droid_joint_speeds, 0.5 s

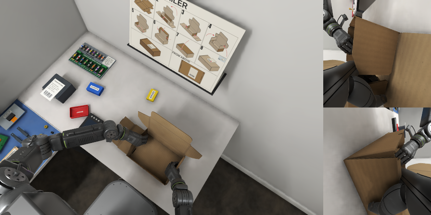R joints 8 35 -43 97 49 -31 -77, 452 -109 28, 61 -1 -79, -2 100 -2, 5, tips 11 27 105, 18 44 105, 3 45 105, -10 45 102, -24 44 92. L joints 13 35 -42 91 65 -36 -94, 469 123 24, 59 -5 -81, 13 99 3, 13, tips 13 -27 105, 17 -52 105, 4 -52 105, -11 -53 102, -23 -54 92. Torso joints 833. Base. Camera 325 -120 1112, 29 23 -93, 61 -79 0

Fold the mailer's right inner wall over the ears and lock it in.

[0.00, 0.00, 0.00, 0.00, 0.00, 0.00, 0.00, 1.00, 0.000, 0.000, 0.000, 0.000, 0.000, 0.000, 0.000, 0.000, 0.000, 0.000, 0.000, 0.000, 0.000, 0.000, 0.000, -0.35, -0.06, 0.22, 0.26, -0.67, 0.32, 0.36, 0.84, 0.000, 0.000, 0.000, 0.000, 0.000, 0.000, 0.000, 0.000, 0.000, 0.000, 0.000, 0.000, 0.000, 0.000, 0.000, 0.000, 0.000, 0.000, 0.000]
